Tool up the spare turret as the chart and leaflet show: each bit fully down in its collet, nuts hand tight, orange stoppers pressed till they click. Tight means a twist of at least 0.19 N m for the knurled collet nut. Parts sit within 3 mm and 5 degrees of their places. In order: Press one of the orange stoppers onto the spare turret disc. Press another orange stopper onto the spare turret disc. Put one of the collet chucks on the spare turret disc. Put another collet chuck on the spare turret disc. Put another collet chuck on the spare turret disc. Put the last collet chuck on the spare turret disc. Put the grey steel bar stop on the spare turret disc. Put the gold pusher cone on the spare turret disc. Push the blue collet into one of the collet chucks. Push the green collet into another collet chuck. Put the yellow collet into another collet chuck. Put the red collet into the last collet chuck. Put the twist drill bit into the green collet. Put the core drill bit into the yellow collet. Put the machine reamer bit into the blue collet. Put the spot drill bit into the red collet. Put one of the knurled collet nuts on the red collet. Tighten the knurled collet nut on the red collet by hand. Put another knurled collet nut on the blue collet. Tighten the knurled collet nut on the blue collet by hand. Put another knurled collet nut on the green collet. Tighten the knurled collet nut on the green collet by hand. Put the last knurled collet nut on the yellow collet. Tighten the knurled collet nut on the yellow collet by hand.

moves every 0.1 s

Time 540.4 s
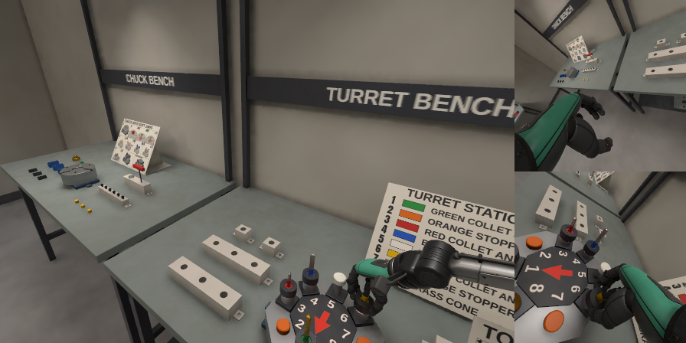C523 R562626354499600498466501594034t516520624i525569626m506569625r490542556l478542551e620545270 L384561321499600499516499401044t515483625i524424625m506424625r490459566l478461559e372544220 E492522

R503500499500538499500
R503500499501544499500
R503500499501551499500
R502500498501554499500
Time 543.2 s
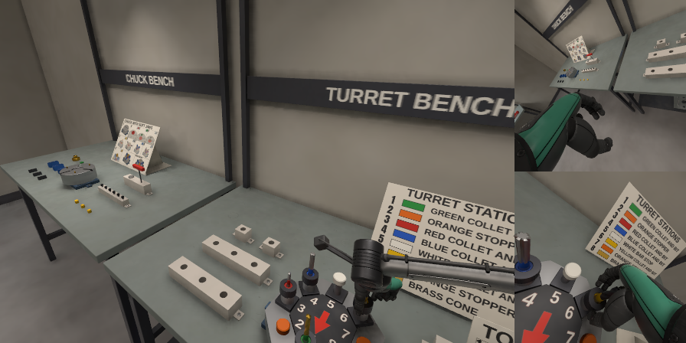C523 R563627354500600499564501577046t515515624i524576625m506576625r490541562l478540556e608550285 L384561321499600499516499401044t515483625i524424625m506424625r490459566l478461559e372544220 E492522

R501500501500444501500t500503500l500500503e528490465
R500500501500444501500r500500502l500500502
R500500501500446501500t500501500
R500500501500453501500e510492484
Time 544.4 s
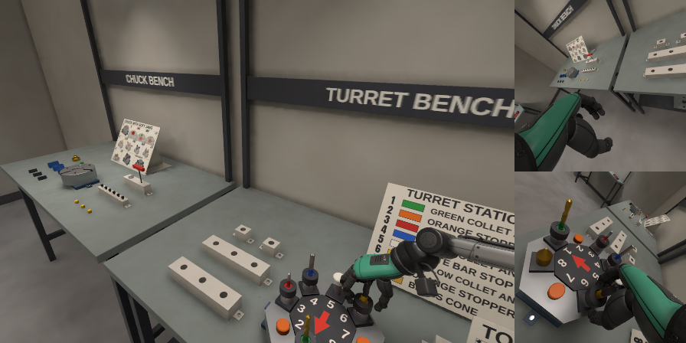C523 R562627354502600499409502541044t515518624i524576625m506576625r490540566l479539560e616548275 L384561322499600499516499401044t515483625i524424625m506424625r490459566l478461559e372545220 E492522

R498500499500450501500
R498500499500446501500
R498500499499444500500
R498500499499444500500e457506539
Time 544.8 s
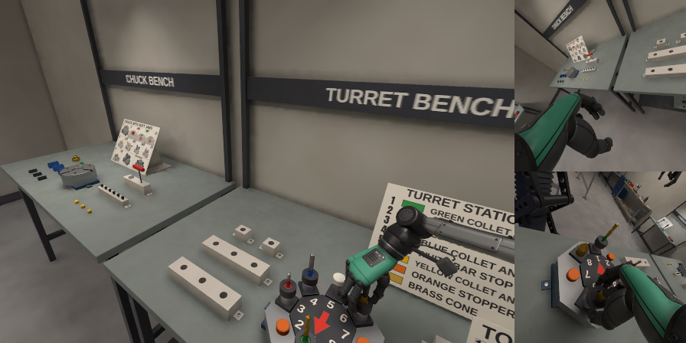C523 R561627354500600500406501466044t515518624i524576625m506576625r490540566l479539560e605553288 L384561322499600499516499401044t515483625i524424625m506424625r490459566l478461559e372544220 E492522

R499499499499444499500
R500498499500444499500
R500499498500444498500e458498526
R501499499500446498500
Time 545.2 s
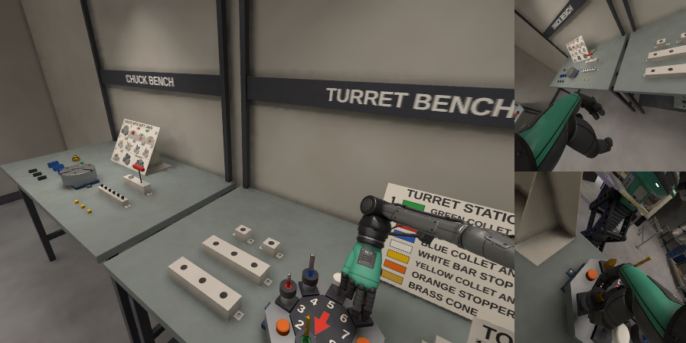C523 R561627353499600501458501409044t515517624i524576625m506576625r490540566l479539560e588554300 L384561322499600499516499401044t515483625i524424625m506424625r490459566l478461559e372544220 E492522

R501498500499455498500
R501499500499467498500
R501499500500482498500t500501500
hold
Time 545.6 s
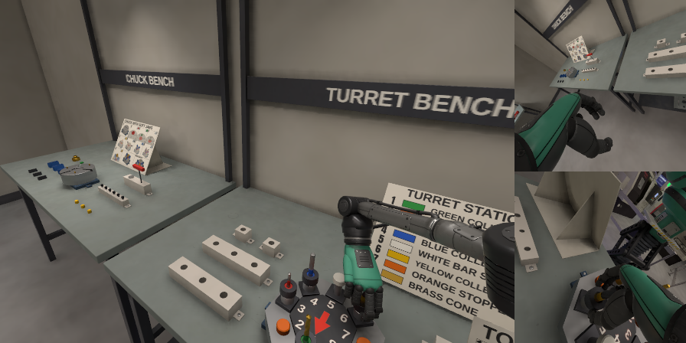C523 R561627353500600501497501400044t515517624i524576625m506576625r490540566l479539560e580553303 L384561322499600499516499401044t515483625i524424625m506424625r490459566l478461559e372544220 E492522

R502500500
hold
hold
R500499500
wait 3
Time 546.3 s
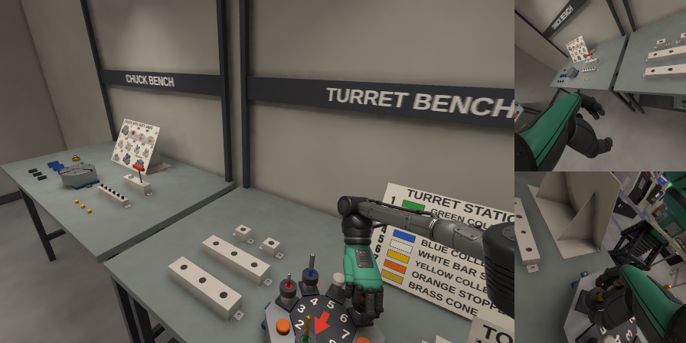C523 R561627353501600501497501400044t515517624i524576625m506576625r490540566l479539560e580553303 L384561322499600499516499401044t515483625i524424625m506424625r490459566l478461559e372544220 E492522

R500499500500502500500t500505500i500495500m500495500
R500499500500504500500
R500500500500509500500t499500500i500495500m500495500
R500500500500515500500t500499500i500495500m500495500
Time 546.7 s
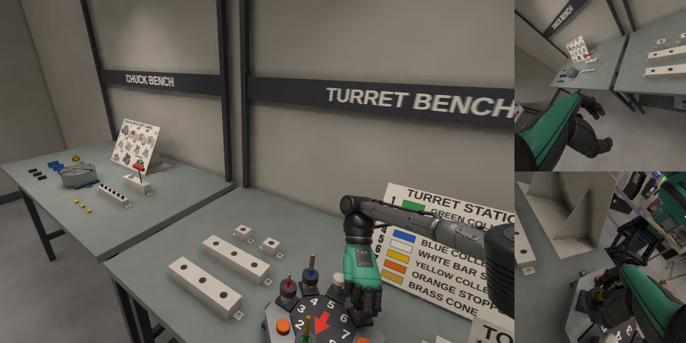C523 R561627353501600501490501400038t515519625i524572625m506571625r490540566l479539560e581554303 L384561321499600499516499401044t515483625i524424625m506424625r490459566l478461559e372544220 E492522

R501500500501529500500i499497500m500495500e513499496
R501500501501542500500t501507499i499497499m500497499
R501500502501549500500t502522495i498492497m500491496r500501498l500501498
R501500502501551501500t503534490i498484495m500485493r500500497l500500497
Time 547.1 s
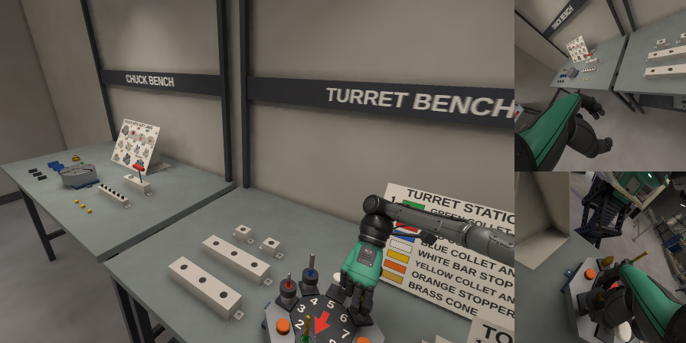C523 R561627354502600501434502425035t514521624i524570625m506570625r490540565l479539559e589554300 L384561322499600499516499401044t515483625i524424625m506424625r490459566l478461559e372544220 E492522

R501500502501552501500t504536488i498481495m499482493l501500497e542496473
R501500502501552501500i498480494m499481493r500500497l501500497
R502500502501551500500i497480494r500500497
R502500502501551500500l500500498e536491465
